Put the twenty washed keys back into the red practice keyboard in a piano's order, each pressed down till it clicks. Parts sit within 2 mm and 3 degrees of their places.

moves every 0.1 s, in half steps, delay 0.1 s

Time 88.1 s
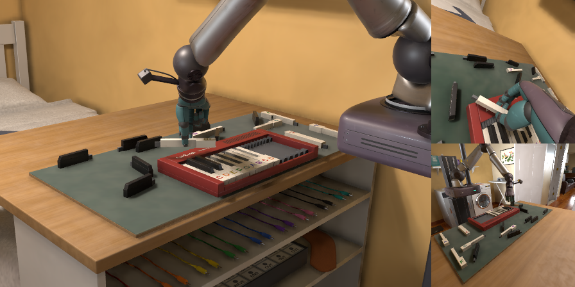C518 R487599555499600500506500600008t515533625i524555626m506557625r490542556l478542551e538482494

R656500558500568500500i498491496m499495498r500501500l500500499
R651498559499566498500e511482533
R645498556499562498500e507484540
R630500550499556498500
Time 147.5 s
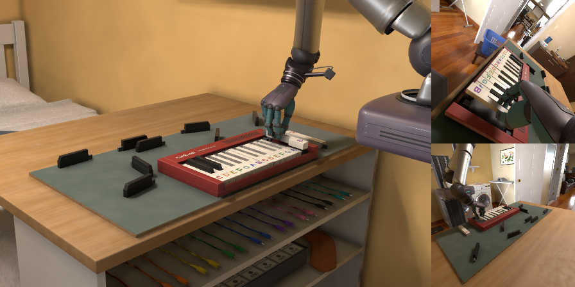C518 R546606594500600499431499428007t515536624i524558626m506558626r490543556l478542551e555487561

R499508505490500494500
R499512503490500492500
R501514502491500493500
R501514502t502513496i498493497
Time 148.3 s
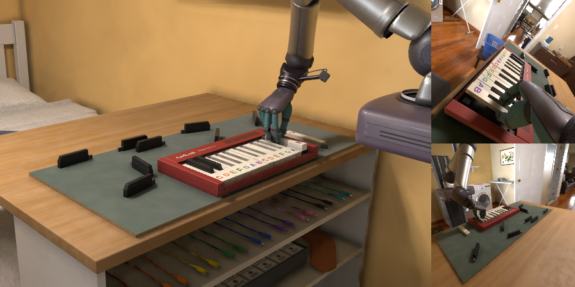C518 R545610595503600493431497427008t515535625i523558625m506558626r490543556l478542551e553493565

Rt500499500i500501500m500501500
Rt500497500i500503500m500503500
Rt500496500i500505500m500506500
Rt500496499i500505500m500507500r500498504l500498504
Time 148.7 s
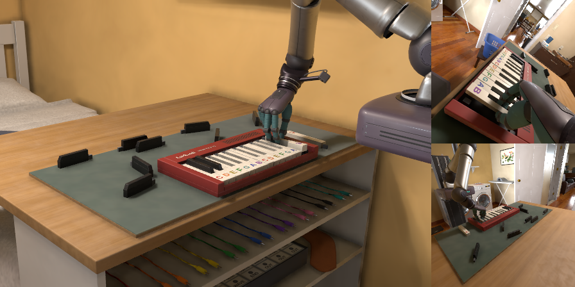C518 R546610594503600493431497427011t515533625i523559625m506558625r490543556l478542551e553493565

Rm500507500r500499503l500499503
Rt500499500m500507501r500498507l501498506
Rr500499504l500500503
Rm500506502l500500503
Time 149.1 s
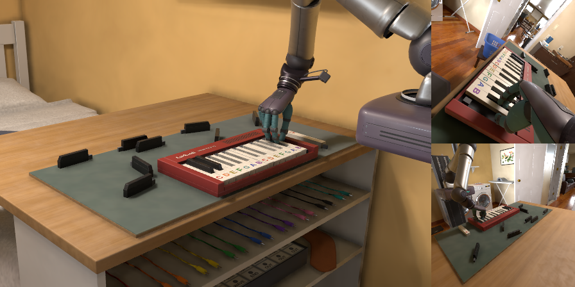C518 R546610595503600493431497427018t515529624i523563625m506562624r490541560l478540554e553493565

Ri501502501m500506503r500500502l500500502
Rr500500502
Rm500507503r500500502
Rr500500502l500500501
hold
R500498496501500502500m500507503
R496494493504500502500r500500501l501499501
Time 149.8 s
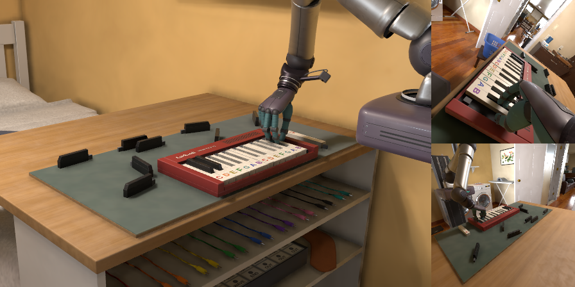C518 R546610595503600493431497427019t515530625i524564626m506563625r490540565l478540559e553493565

R493492488508500505500e497486479
R488494484513500506500i500501500
R488496484513500506500m500507502
R490494487m500509503
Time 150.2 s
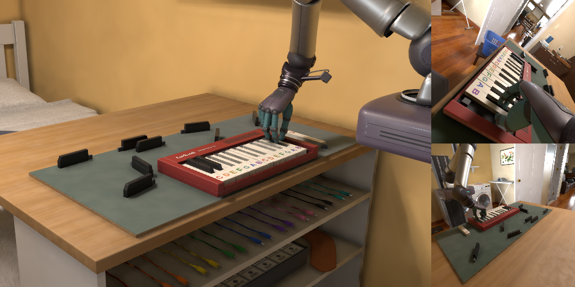C518 R545609594501600498431500428017t515530625i524562625m506561625r490540566l479539560e553491563

R497490490502500503500t500506500i500497501m501498501
R509488495
R522486498t500506500i500494500m500493499
R532488499t500505500i500493499m500493499
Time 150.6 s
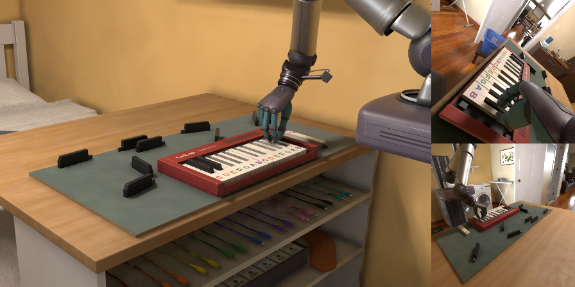C518 R544607593499600500431500428011t515534625i524559626m507560626r490540566l479539560e553489560

R532496499t500505500i500493500m500494500
R523504500t500505500i500494500m500495500
R513512499t500505500i500496500m500495500
R505520497t500505499i499496499m499497499r500500499l500500499
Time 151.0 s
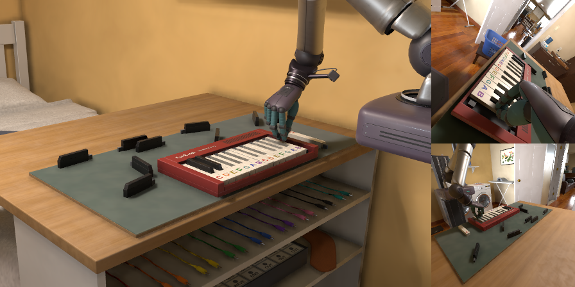C518 R549607593499600500431500428000t515540625i524552626m507553626r490540566l479539560e555487561

R501526497t500509497i499495498m499495498r500500498l500500498
R498530497t501512495i498494497m499494497r500500497l501500497
R499532498t501506498i500499499m500498499r500500497
Rt501505499r500500497l501500497
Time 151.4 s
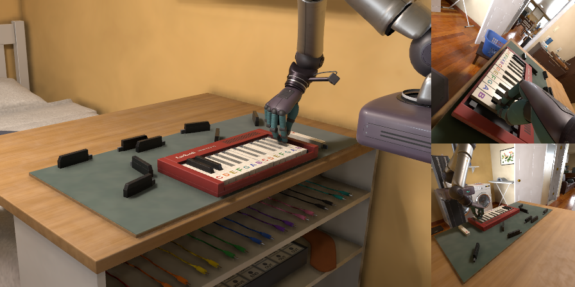C518 R549609592499600499431499428000t514542624i523547624m506549624r490540564l479539558e554489562

Rt502507498m500499500r500500497
Rt502513496i499499500m500497499
Rt502515495i499498500m500496499r500500497l500501498
hold
R502526503r500501497l500501498
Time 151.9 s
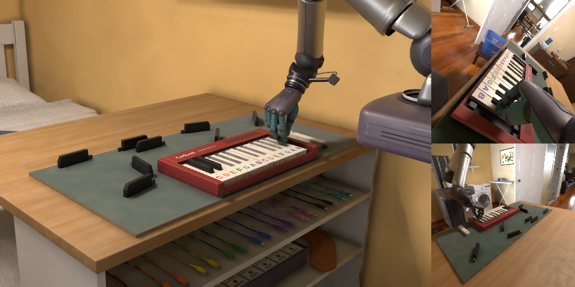C518 R548609591498600499431499428000t514541625i523546624m506548624r491540560l479540554e554489562

R503516505t503512496m500497499l500501498
R503498505i500499500m500498499
R505468504502506499500t502505498i501505501m500504500r499500501l500500501
R508440505502514499500t501491500i502514502m500513501l500499504
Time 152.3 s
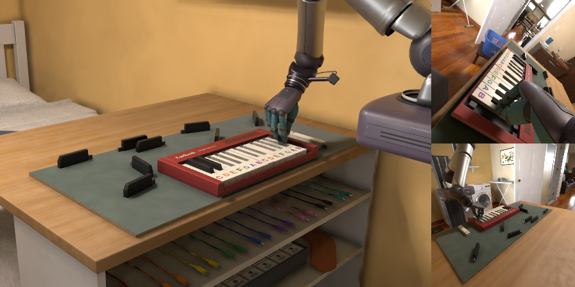C518 R549608592499600500431499428000t514542625i523548625m506550625r491541558l479541552e554489562

R513436506500534500500t500480501i501518501m501520501r500500505l500499507
R520454509500556500500t500480501i500516501m500518501r500499504
R525478515500580500500t500488500i499512499r500500503
R528492520500596500500r500500502
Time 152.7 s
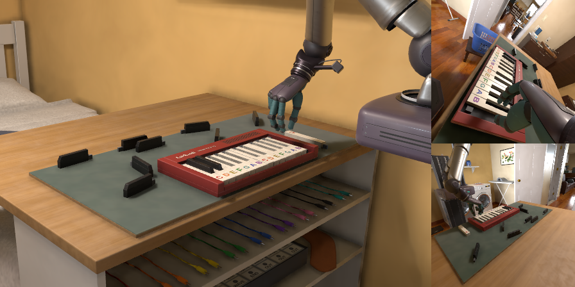C518 R550600593500600500417500445028t515525625i524566626m507570626r490540562l478539559e558481558

R534496522500608500500r500500502e519472484
R535498523500612500500r500500502e514474477
R535498523500614500500r500500502e512474469
R535500523500614500500e508476463
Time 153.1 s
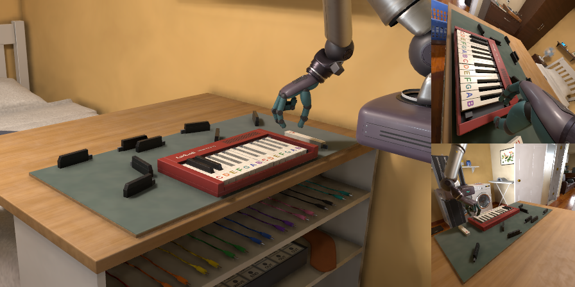C518 R555599597500600500400500503034t515523625i524571625m506572626r490540565l479540559e562476556

R537500522500616500500e501480455
R537500522500616500500e493484446
R537500522500614500500e484490438
R534500522502614499500e475498431
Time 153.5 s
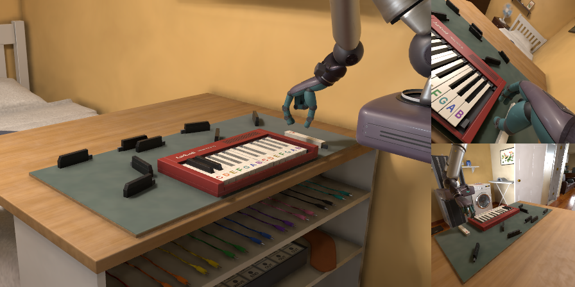C518 R561599601500600500424500565034t515523625i524571625m506572626r490540566l479540559e563472549

R534500522502614499500e467508424
R534498522502616499500e460516421
R534498522500616500500e455528424
R532498523500614500500
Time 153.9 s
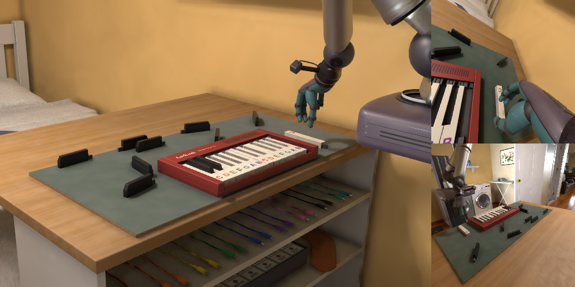C518 R567599606500600500481500598034t515523625i524571625m506572626r490540566l479540559e559472538

R532500523500614500500
R529502522502610499500
R525510518502598499500
R521518515501580497500
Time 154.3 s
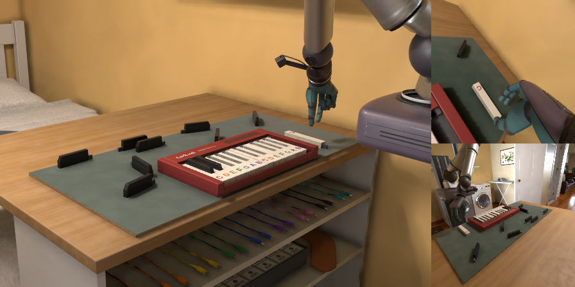C518 R572599609499600500545500589034t515523625i524571625m506572626r490540566l479540559e551478529

R514530512499554498500
R510538508500532500500
R507534503500516500500
R503524501
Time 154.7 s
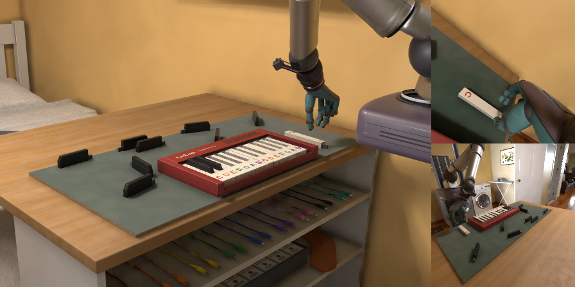C518 R574604611500600500570500571034t515523625i524571625m506572626r490540566l479540559e545487530

hold
hold
hold
R503500501
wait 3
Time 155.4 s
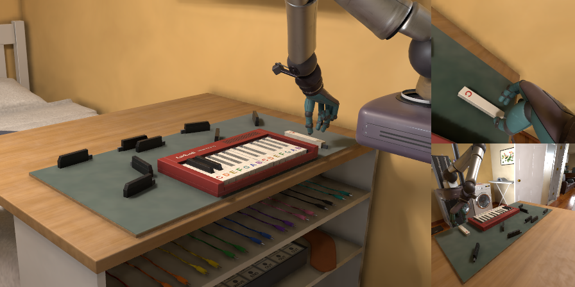C518 R574607611500600500572500570034t515523625i524571625m506572626r490540566l479540559e543490532

R498508508
R492518514
R490530518
R490536515
R494534510
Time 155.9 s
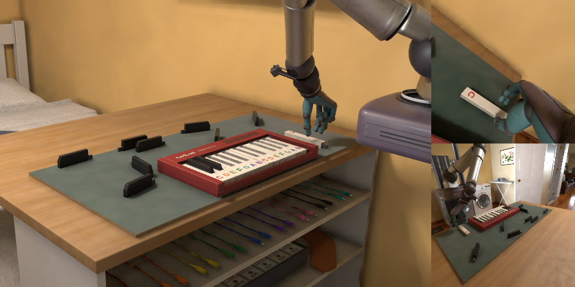C518 R573609613500600500572500570034t515523625i524571625m506572626r490540566l479540559e541493534

R499528505t500506500i500496501m500494500
R501520502
R503512501t500506500i500495500m500494500
Rt500505500i500493500m500494500
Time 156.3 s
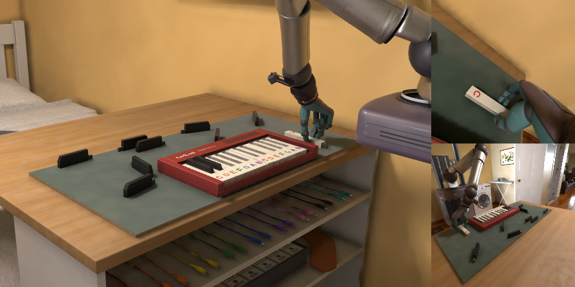C518 R572615614500600500572500570026t515527625i524568626m506567626r490540566l479540559e539497536

R503502501t500505500i500493500m500494500
Rt500500499i500494500m500499500
Rt500504499i500497499m500498499
Rt501510497i499496498m500496498r500500498l500500499
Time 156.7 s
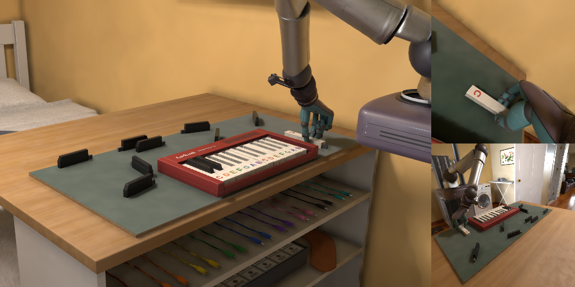C518 R572615614500600500572500570020t515528625i524563626m506563626r490540566l479540559e539498536

Rt501515496i499495497m500494497r500500497l500500497
Rt501515496i499494498m500494497l501500497
Rm500493497r500500497
Rr500500497l501501498
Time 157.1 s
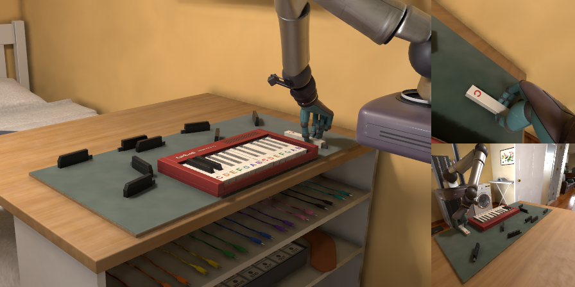C518 R572615614500600500572500570018t515530624i524563625m507563625r490540563l479540557e539498536

Ri499493498l500500498
R503492501r500500497l500500498
R503482501t502514496l500500498
R502458499498498501500r500501497l500501498
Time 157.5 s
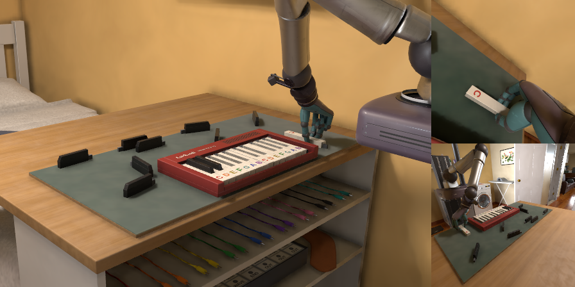C518 R572615614500600500572500570018t515530624i524563626m507563625r490540560l479540554e539498536

R502428499
R501416497500488500500
R497424495500476500500r500501499l500501498
R492448491500456500500
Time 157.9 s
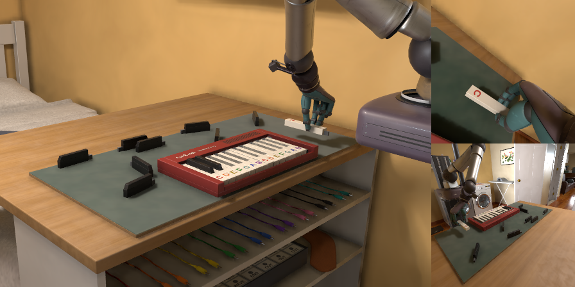C518 R572604614500600500569500573018t515530624i524563626m507563625r490541557l478541552e543489533

R486472488500434500500
R481490483500414500500r499501499
R479498480500402500500
R477500477501396502500
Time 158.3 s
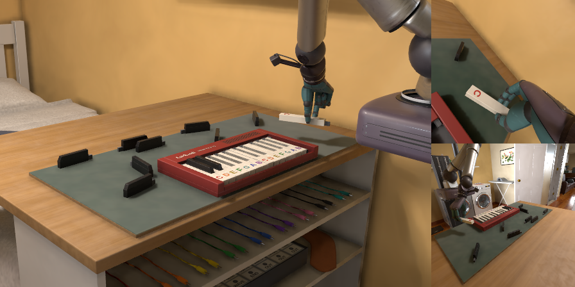C518 R569599612500600499536500593018t515530624i524563626m507563625r490542556l478542551e550480531

R477498477501392502500e555456558
R475498478501390502500e557464568
R475498478499390503500e554472575
R474498476499390503500
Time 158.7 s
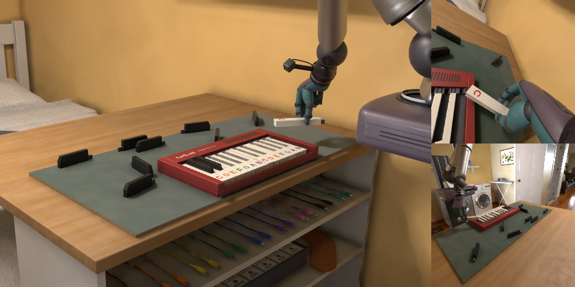C518 R565599609501600500474500597018t515530624i524563626m507563625r490542556l478542551e559473539

R476498475499392503500
R477498477499392503500
R478500478498392501500e526508564
R478500478498390501500e512516556
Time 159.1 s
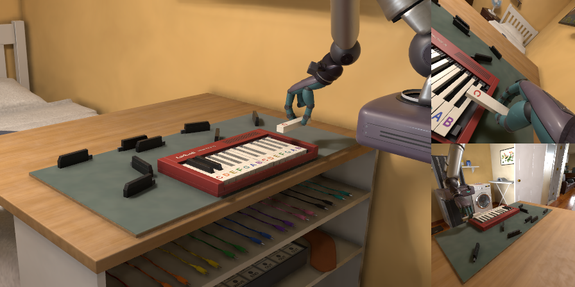C518 R560599605500600501422500563018t515530624i524563626m507563625r490542556l478542551e566470550

R479500477498390501500
R479500477498390501500
R479500477497392499500
R480500479499394498500
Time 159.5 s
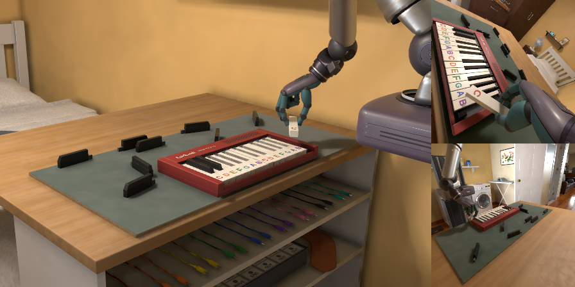C518 R556599601500600501400499503018t515530624i524563626m507563625r490542556l478542551e568473558

R479500480499396498500
R481502483500406500500
R485504486498420501500
R488508488498440501500
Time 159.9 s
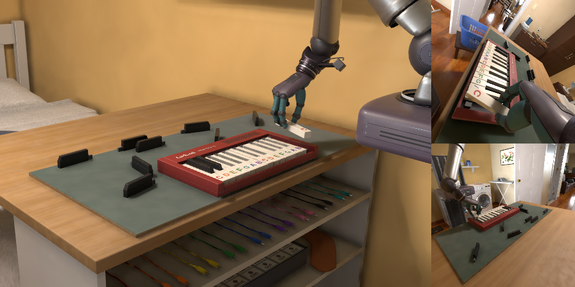C518 R552599598500600501415500447018t515530624i524563626m507563625r490542556l478542551e565477562

R492516491500458500500
R494524494500476500500
R499528498500488500500
R502524499
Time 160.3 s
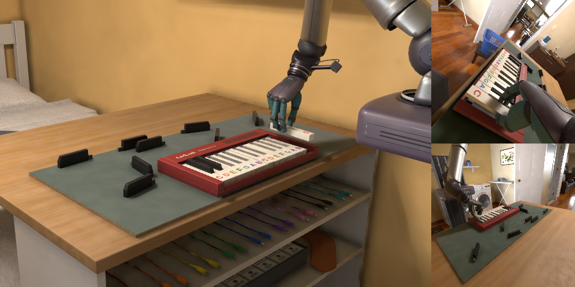C518 R550602596500600500430500429018t515530624i524563626m507563625r490542556l478542551e562481564

R502518499
R502510499
hold
hold
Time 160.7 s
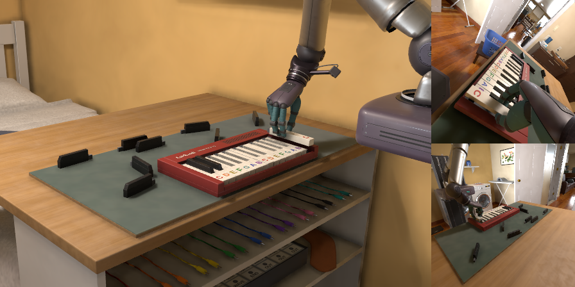C518 R550605596500600500431500428018t515530624i524563626m507563625r490542556l478542551e561484566

hold
R498500504499500498500
R496502505
R494504506495500496500
R498508504494500494500
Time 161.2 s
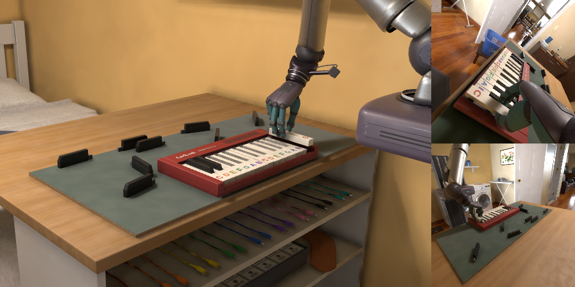C518 R550605597500600500431500428018t515530624i524563626m507563625r490542556l478542551e560485566

R499510503
R501512502496500498500
R502510499
R502506499t502511497i499495498m499495498r500501500
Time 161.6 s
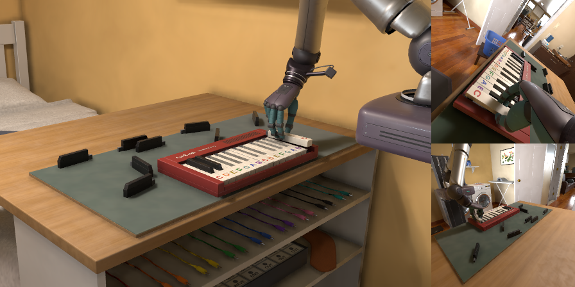C518 R549607597503600497431500428018t515530624i524563626m507563625r490542556l478542551e559487567

Rt501504499i500498499m500498499r500501500
R502502499t500499500i500501500m500501500r500499500
Rt500497500i500503500m500503500r500499500
Rt500495500i500505500m500505500
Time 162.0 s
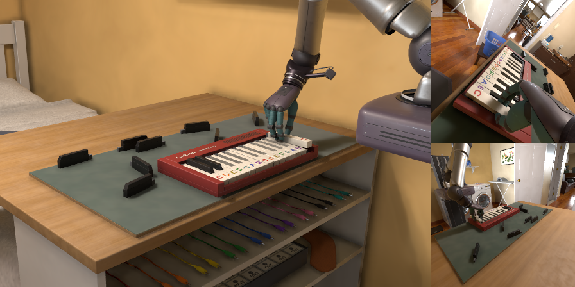C518 R549608597503600496431499428019t516530624i524564625m507564625r490543556l478542551e559488568

Rt500495500
Rt500495500
Rt500495501
Rt500495501
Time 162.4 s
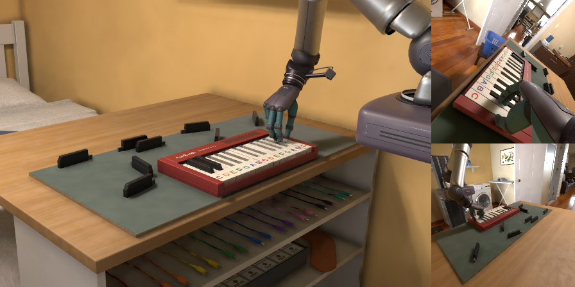C518 R549608597503600496431500428027t516527624i524568625m507569625r490542556l478542551e559488568

hold
Rt499495501
hold
Rt499495501
R503502501501500502500
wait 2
Rt499495500
